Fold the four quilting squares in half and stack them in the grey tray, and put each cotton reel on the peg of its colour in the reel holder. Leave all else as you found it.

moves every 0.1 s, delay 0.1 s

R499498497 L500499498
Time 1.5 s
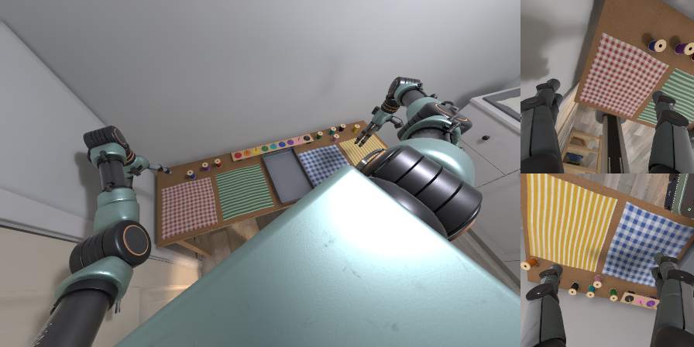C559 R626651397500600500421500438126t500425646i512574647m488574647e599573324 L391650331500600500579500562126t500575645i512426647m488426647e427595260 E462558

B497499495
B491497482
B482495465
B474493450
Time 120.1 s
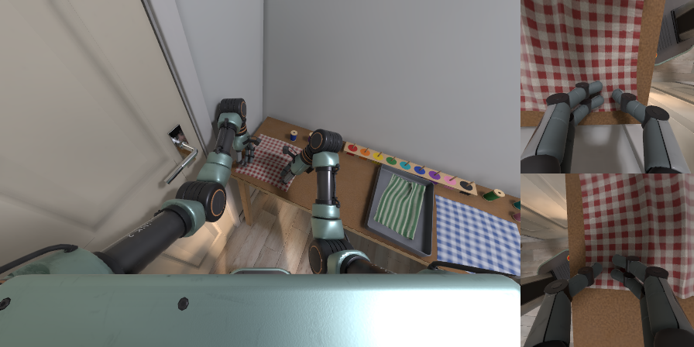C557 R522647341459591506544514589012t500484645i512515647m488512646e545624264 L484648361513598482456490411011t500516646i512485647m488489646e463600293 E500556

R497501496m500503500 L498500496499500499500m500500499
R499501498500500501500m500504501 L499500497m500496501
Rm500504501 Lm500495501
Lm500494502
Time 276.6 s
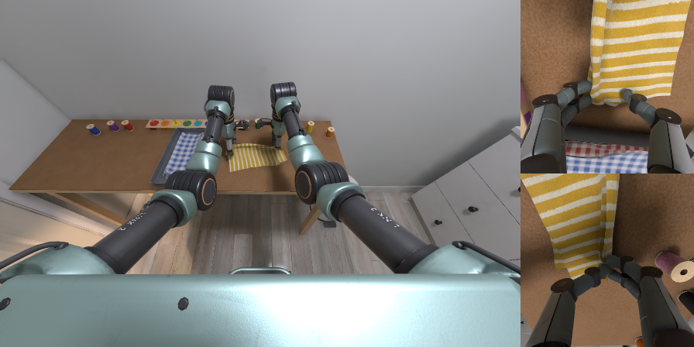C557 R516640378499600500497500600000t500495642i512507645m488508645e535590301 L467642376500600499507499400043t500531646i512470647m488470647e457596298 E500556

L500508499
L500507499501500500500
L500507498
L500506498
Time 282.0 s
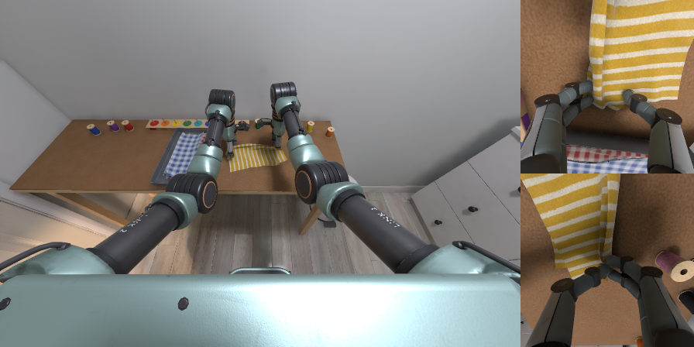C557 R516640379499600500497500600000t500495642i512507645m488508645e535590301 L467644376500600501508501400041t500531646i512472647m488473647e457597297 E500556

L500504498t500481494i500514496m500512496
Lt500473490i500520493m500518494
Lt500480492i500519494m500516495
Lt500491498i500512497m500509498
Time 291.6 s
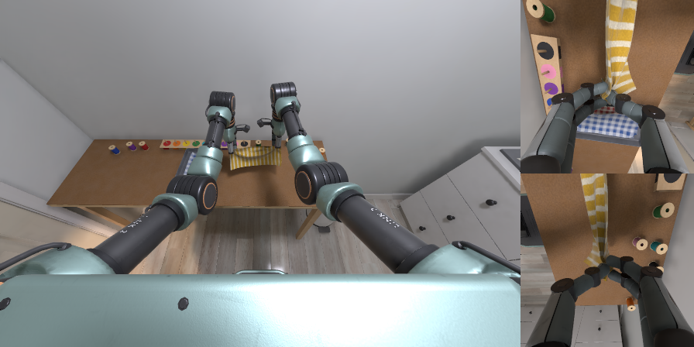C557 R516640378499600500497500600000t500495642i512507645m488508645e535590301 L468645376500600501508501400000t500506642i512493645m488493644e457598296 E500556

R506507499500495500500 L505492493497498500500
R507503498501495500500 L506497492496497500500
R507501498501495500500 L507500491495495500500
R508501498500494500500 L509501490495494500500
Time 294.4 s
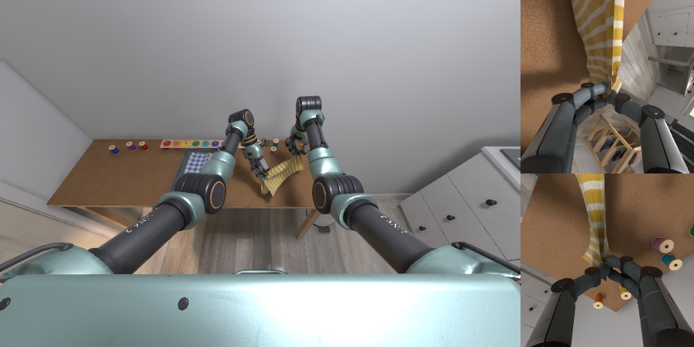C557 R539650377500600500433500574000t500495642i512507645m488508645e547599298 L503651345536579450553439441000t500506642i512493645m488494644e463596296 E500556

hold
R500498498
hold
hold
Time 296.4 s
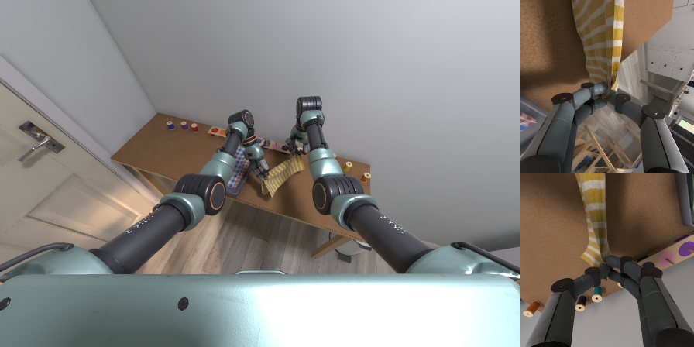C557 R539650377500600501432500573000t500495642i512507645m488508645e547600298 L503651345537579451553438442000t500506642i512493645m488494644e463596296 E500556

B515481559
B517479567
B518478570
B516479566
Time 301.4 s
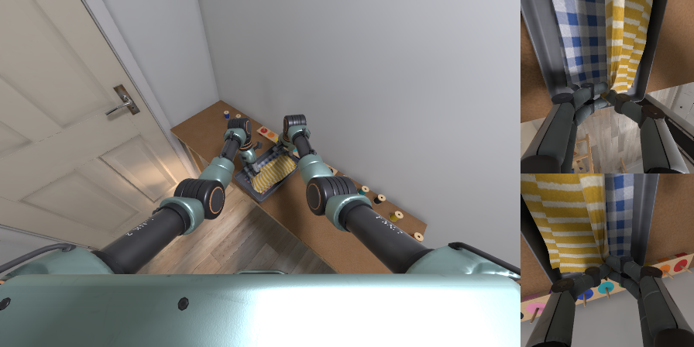C557 R526666391494596526434476571000t500495642i512507645m488507645e543599297 L490666358518596477565470430000t500506642i512493645m488493644e462599294 E500556

R495505504505500501500 L495505504504500503500
R496504504504501501500 L496505503503500502500i500515493
R497503503503501501500m500485493 L496503502503500502500
R498502501503500500500 L497502501502500502500
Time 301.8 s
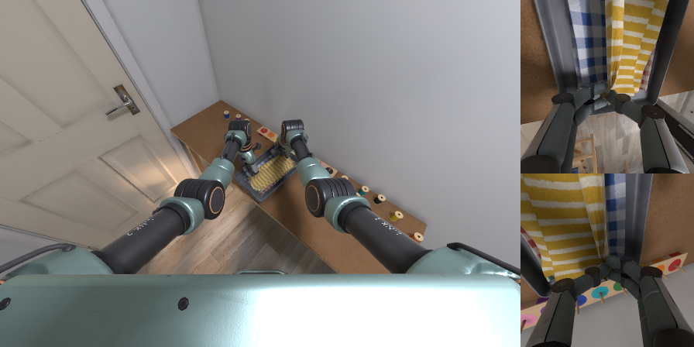C557 R523669393492594533435470570000t500495642i512507645m488507645e542599297 L488670361513597482566478428000t500506642i512493645m488493644e462599294 E500556

R499500500502500500500 Lt500485492m500514494
hold
hold
Lt500484492
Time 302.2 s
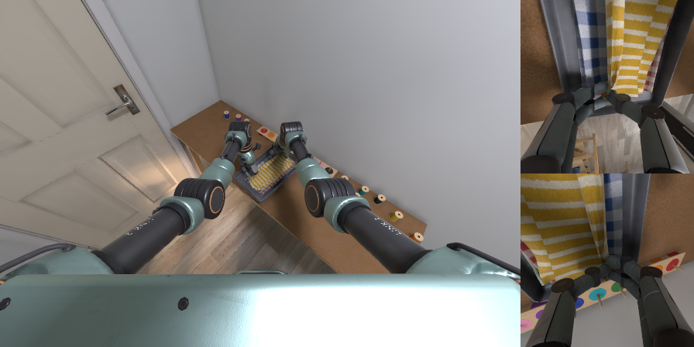C557 R523670394492593535435468569000t500495642i512507645m488507645e542600296 L487670361512598483566479428000t500506642i512493645m488494645e462599294 E500556

hold
Lm500514493
Lt500484491i500516492
Lm500515493
Rt500512493i500488494m500488494 Lt500487493i500513494m500512494
Rt500498499i500501499m500501499 L499498499500499500500t500501499i500499499m500499499
R500498499t500482503i500516502m500515502 Lt500517503i500484501m500484502
R499498500t500476504i500521502m500520502 L498497499t500523503i500479501m500479502
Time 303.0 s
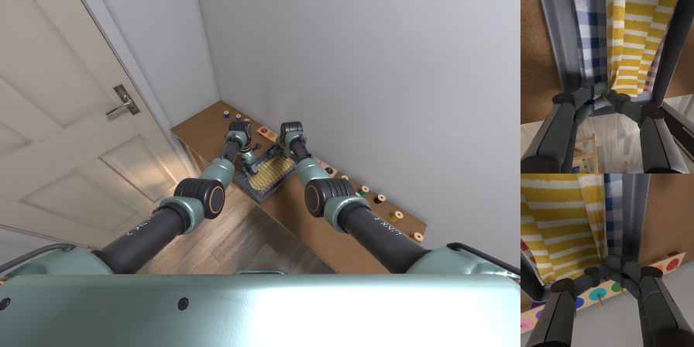C557 R523670394492593535435468569000t500494642i512507645m488508645e542600296 L487670361512598483567479429000t500507642i512492645m488492645e462599294 E500556

R498497499t500478503i500520502m500519502 L498497499t500522503i500480501m500480502
R498497499t500489501i500511500m500511500 L498497500t500511501i500489500m500489500
Ri500504500m500504500 Li500496500m500496500
R499497499 L499497500
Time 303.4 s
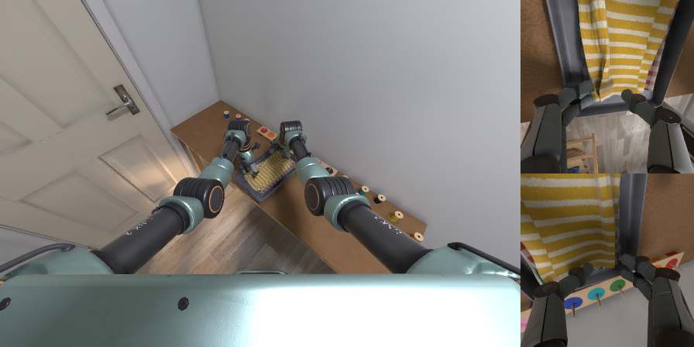C557 R522670395492593535435468569040t500471645i512528647m488528646e542599297 L486669362512598483567479429040t500529646i512472646m488472647e462598295 E500556

R499497499
L499498499
R499498499
hold
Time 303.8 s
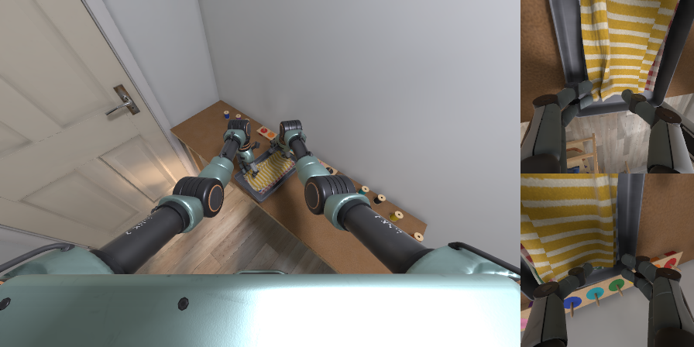C557 R522669395492593535435468569041t500471645i512528647m488528647e542598298 L486669362512598483567479429041t500530646i512472646m488472647e461598295 E500556

hold
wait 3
R501499497
hold
hold
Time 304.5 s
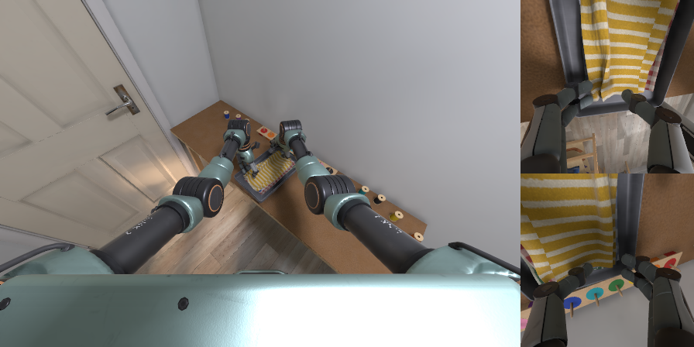C557 R522669395492593535435468569041t500471645i512528647m488528647e542598297 L486669362512598483567479429041t500530646i512472646m488472647e461598295 E500556

R500498498
hold
R500497498t500498500i500502500m500502500 L500498499t500502500i500498500m500498500
R500494498 L500496499
R500489498 L499493498t500501500
R499486497499500499500 L499491497
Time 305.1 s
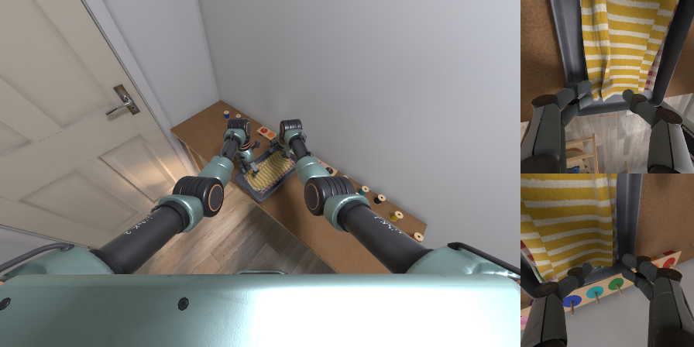C557 R522668395492593535435468569043t500469645i512530647m488529647e542599297 L486668362512598483567479429043t500531646i512470646m488470647e461598295 E500556

R499483497 L500490498500500499500
R500481497500500499500 L500488499
R501483497499500498500 L499487498
R502485497 L500486498
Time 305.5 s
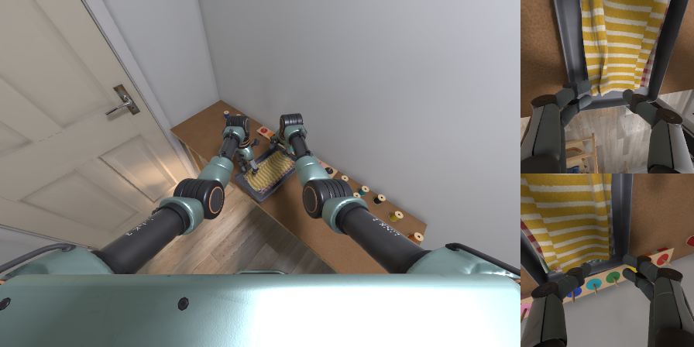C557 R522661394493594534435470570044t500469645i512530647m488530647e541600296 L486664362513598483567479429044t500531646i512470646m488470647e462599294 E500556

R503487496499499498500 L500486498500500499500
R507491492498498497500 L500487498
R511491490498497496500 L499488498500501499500
R516491486499497496500 L499489498500503499500
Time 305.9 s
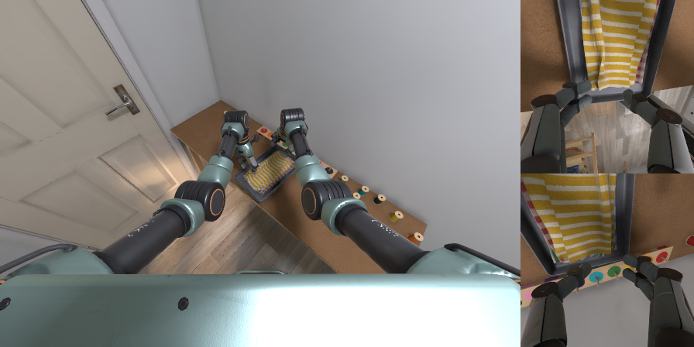C557 R524656392496595532433474569044t500469645i512530647m488530647e540601295 L486659362514598483567478429044t500531646i512470646m488470647e462600293 E500556

R520491483499497496500 L498489499501504499500
R524493480498497496500 L498490498501504499500
R528493478497497496500 L497490498501504499500
R530494477497497496500 L495490498501504499500
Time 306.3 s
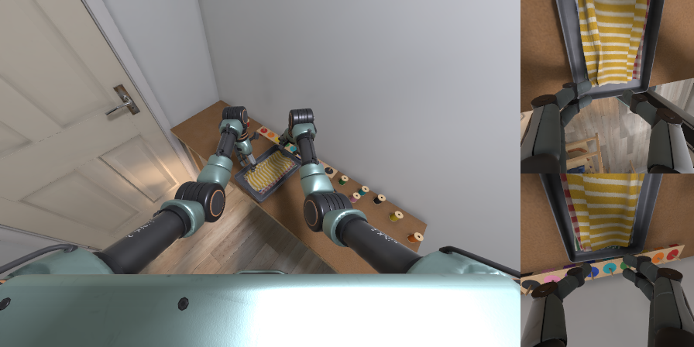C557 R534653385500595530428480566044t500469645i512530647m488530647e542607289 L485655362515597483562478425044t500531646i512470646m488470647e462600293 E500556

R530495477498497496500 L493490498502504499500
R530497476498497496500 L491491497502504499500
R529498476497496496500 L489491496503504499500
R528499478498496496500 L488490496504504499500
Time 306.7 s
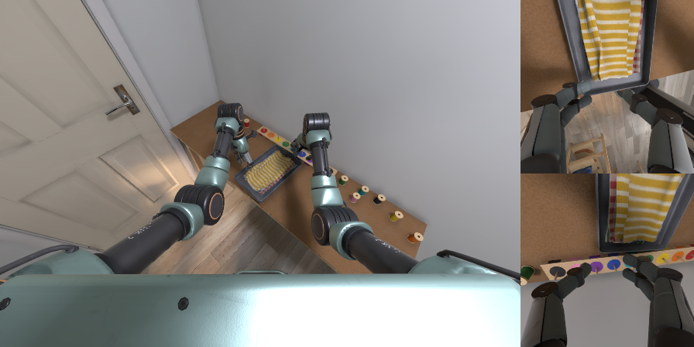C557 R547652375505596527424486563044t500469645i512530647m488530647e547614283 L482651361515598485557479420044t500531646i512470646m488470647e461602292 E500556

R527500479499496497500 L487491496504504500500
R528500479498495497500 L485491496505505500500
R528500480498495497500 L484492495505505500500
R528501479499496498500 L482492495506504501500
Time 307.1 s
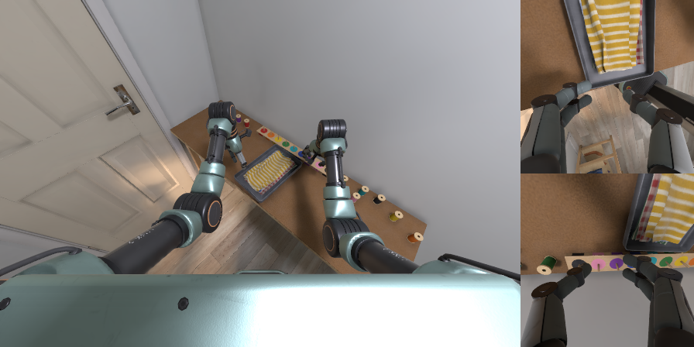C557 R560652367507597525419491558044t500469645i512530647m488530647e555619276 L476647360515598491551485415044t500531646i512470646m488470647e460606288 E500556

R527502479499496498500 L481492495507504501500
R527503479499495498500 L480493495508505502500
R527503479499495498500 L479493495509505503500
R527503480499496498500 L478494494508504504500
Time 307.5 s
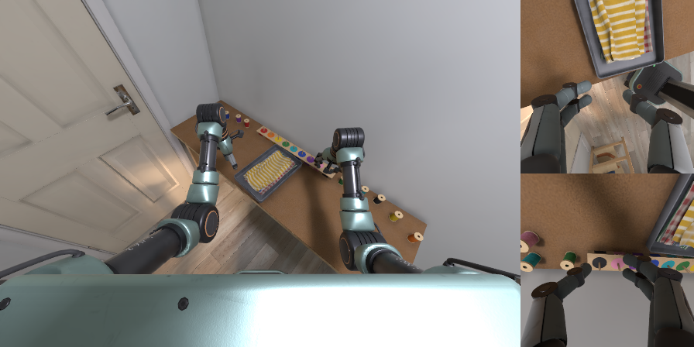C557 R572653358508597525415494552044t500469645i512530647m488530647e566623269 L468644359513599501545495411044t500531646i512470646m488470647e457612283 E500556

R526503481499496498500 L477495494507504505500
R525503481499495498500 L477495495506505505500
R523503482499496498500 L477495495505504503500
R522504483499496498500 L476496495505504502500
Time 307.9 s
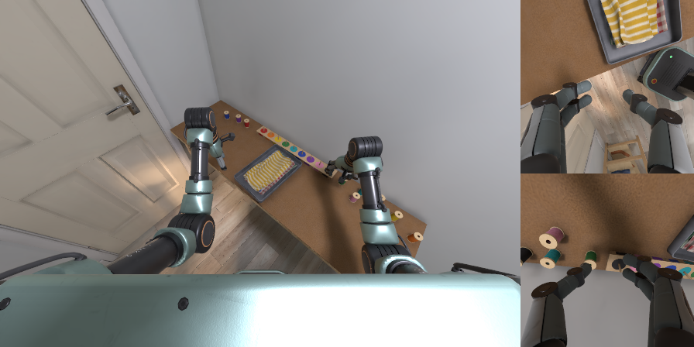C557 R583655350510597524411497546044t500469645i512530647m488530647e579624261 L458642357507599511539508408044t500531646i512470646m488470647e454616278 E500556

R521504483499496498500 L476497495504504501500
R520504484499497499500 L477497495503504501500
R519504485500497499500 L477498495503503501500
R518505486 L478498495503503500500
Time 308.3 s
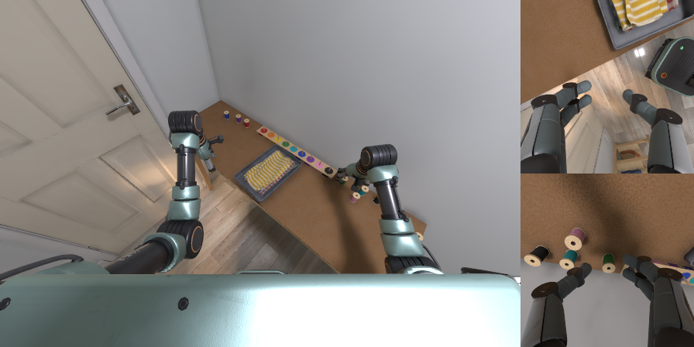C557 R593657343511597523409500541044t500469645i512530647m488530647e591622254 L448641355506598517534514407044t500531646i512470646m488470647e447619275 E500556

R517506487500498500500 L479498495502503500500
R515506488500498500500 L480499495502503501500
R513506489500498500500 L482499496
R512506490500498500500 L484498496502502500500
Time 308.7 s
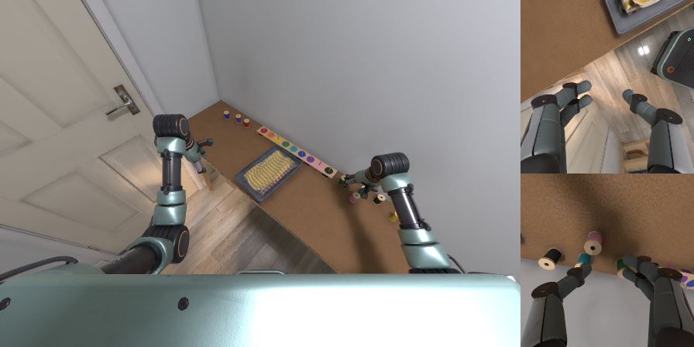C557 R600660338510597524408500538044t500469645i512530647m488530647e601618247 L439641354505598520530517406044t500531646i512470646m488470647e437621272 E500556

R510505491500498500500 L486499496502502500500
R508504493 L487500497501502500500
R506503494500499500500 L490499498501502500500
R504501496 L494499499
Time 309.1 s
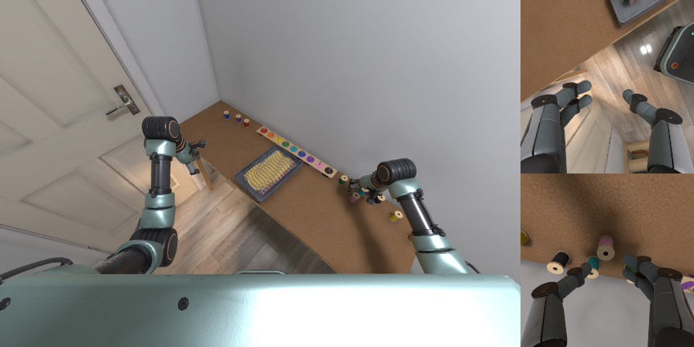C557 R604663335509597524407500536044t500469645i512530647m488530647e606615243 L433641353506597522527519406044t500531646i512470646m488470647e430622270 E500556

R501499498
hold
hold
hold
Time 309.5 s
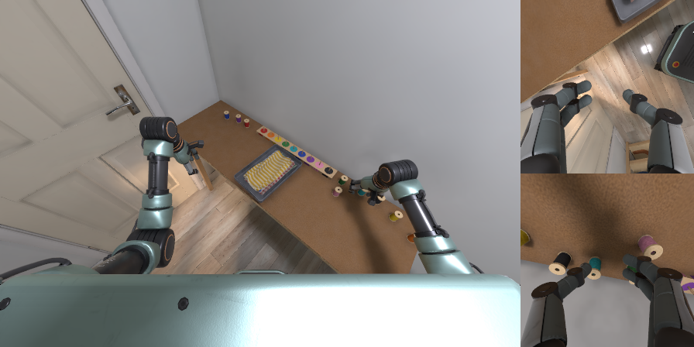C557 R605663335509597524407500536044t500469645i512530647m488530647e608614242 L432641353506597522526520406044t500531646i512470646m488470647e428622270 E500556

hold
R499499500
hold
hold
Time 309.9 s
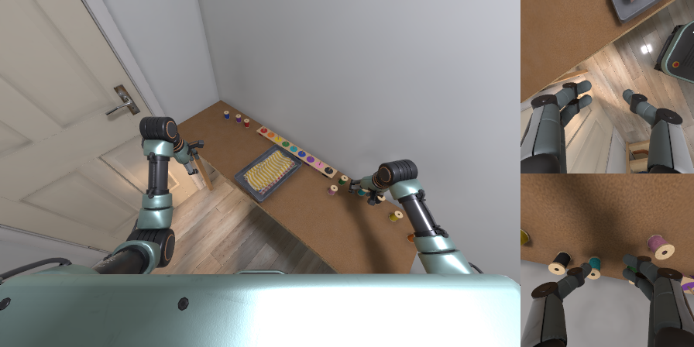C557 R605663335509597524407500536044t500469645i512530647m488530647e607614242 L432641353506597522526520406044t500531646i512470646m488470647e428622270 E500556

hold
R495499501
R490499503500499500500
R485499505
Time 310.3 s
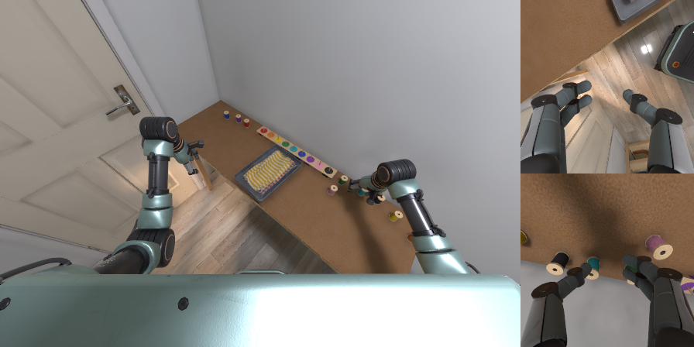C557 R603663336509597524407500536044t500469645i512530647m488530647e606615243 L432641353506597522526520406044t500531646i512470646m488470647e428622270 E500556

R482499507501498500500
R479499508501498500500
R477499508500498500500
R477499508500498500500
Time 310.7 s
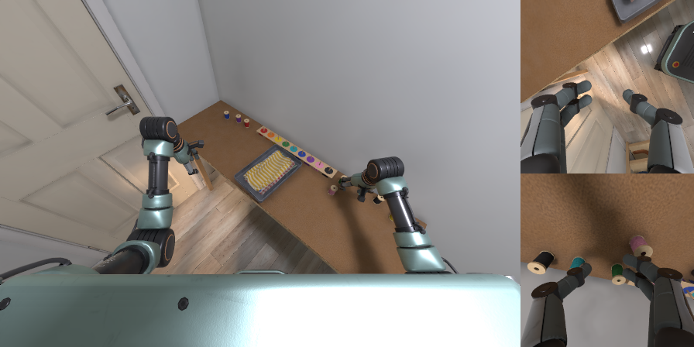C557 R595663339508597525406500533044t500469645i512530647m488530647e598620246 L432641353506597522526520406044t500531646i512470646m488470647e428622270 E500556

R478500508500497500500
R479503507500497500500
R482505506
R486505505500498500500
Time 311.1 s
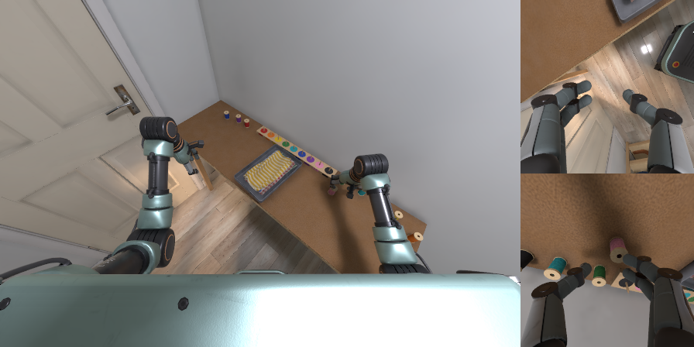C557 R586665342507597524404500529044t500469645i512530647m488530647e587624250 L432641353506597522526520406044t500531646i512470646m488470647e428622270 E500556

R489504503
R494502501
hold
hold
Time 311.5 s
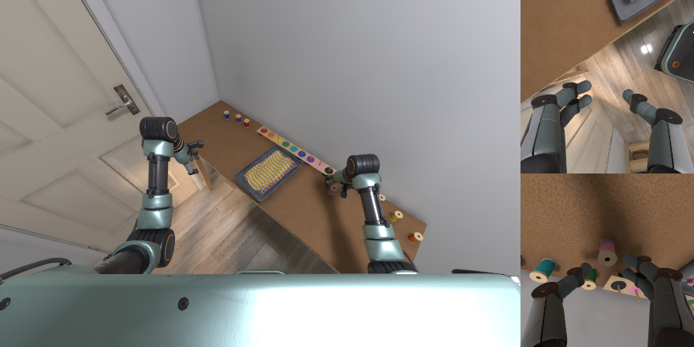C557 R582666344507597524404500528044t500469645i512530647m488530647e581626252 L432641353506597522526520406044t500531646i512470646m488470647e428622270 E500556

hold
hold
hold
R501499500
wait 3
R500503498
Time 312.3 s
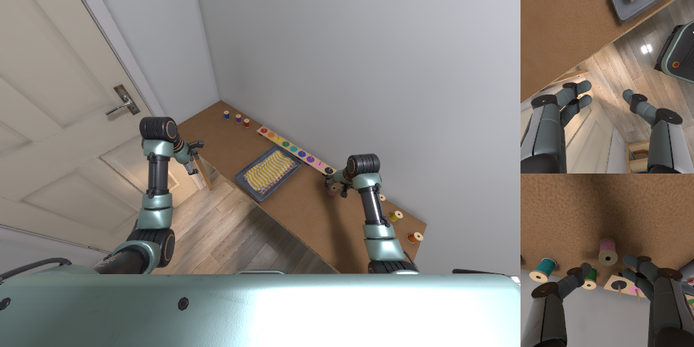C557 R582666344507597524404500528044t500469645i512530647m488530647e582626252 L432641353506597522526520406044t500531646i512470646m488470647e428622270 E500556

R500508498501500499500
R500512499
R500513499
R500512499
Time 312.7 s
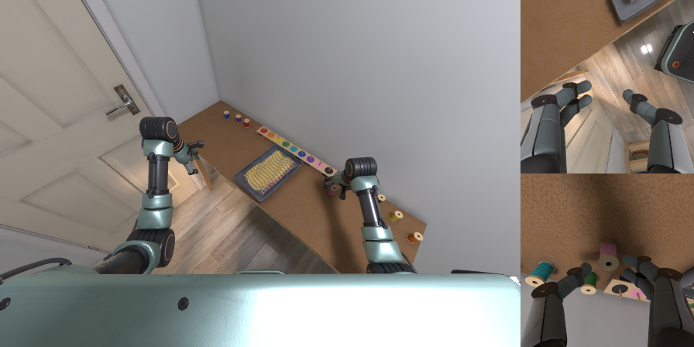C557 R583670344508596525404500528044t500469645i512530647m488530647e581627251 L432641353506597522526520406044t500531646i512470646m488470647e428622270 E500556

R500510499
hold
R500501498
hold
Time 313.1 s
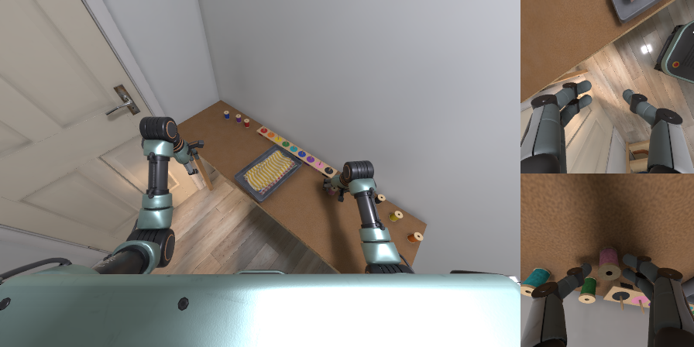C557 R583674344508596525404500528044t500469645i512530647m488530647e580627250 L432641353506597522526520406044t500531646i512470646m488470647e428622270 E500556

hold
Rt500504500i500496500m500496500
Rt500505500i500495500m500495500
Rt500505500i500495500m500495500
Rt500505500i500495500m500495500
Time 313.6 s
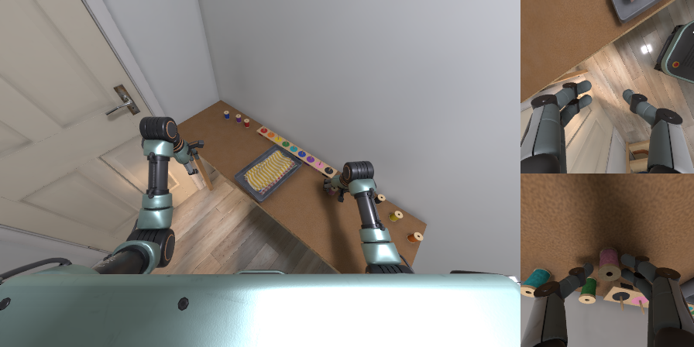C557 R583674344508596525404500528036t500473645i512526647m488526647e580627250 L432641353506597522526520406044t500531646i512470646m488470647e428622270 E500556

Rt500505500i500495500m500495500
Rt500505500i500495500m500495500
Rt500505500i500495500m500495500
Rt500505500i500495500m500495500
